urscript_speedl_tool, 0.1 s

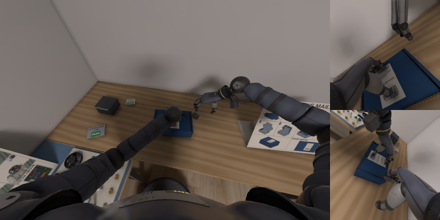R 230 511 392, 5 100 -1, -96 5 28, 70, tips 15 4 124, 21 89 125, 4 89 125, -13 90 122, -28 92 108. L 60 573 380, 1 100 3, -8 3 -100, 78, tips 15 -3 127, 21 -93 127, 4 -98 126, -13 -93 122, -27 -92 108. Base. Head -1 52. Camera 664, 0 79 61, 100 0 0

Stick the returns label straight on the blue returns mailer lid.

speedl(in_tool([0.000, 0.000, 0.000, 0.00, 0.00, 0.00]), a=5) # right
rq_move(69) # right
set_thumb([0.000, 0.000, 0.000]) # right
set_index([0.000, 0.000, 0.000]) # right
set_middle([0.000, 0.000, 0.000]) # right
set_ring([0.000, 0.000, 0.000]) # right
set_little([0.000, 0.000, 0.000]) # right
speedl(in_tool([-0.010, 0.000, -0.090, 0.00, 0.00, 0.00]), a=5) # left
rq_move(66) # left
set_thumb([0.000, 0.048, -0.005]) # left
set_index([0.000, -0.023, 0.001]) # left
set_middle([-0.002, -0.015, 0.000]) # left
set_ring([0.000, -0.021, 0.000]) # left
set_little([-0.004, -0.019, -0.002]) # left
set_base([0.000, 0.000, 0.00])
set_head([0.00, 0.00])
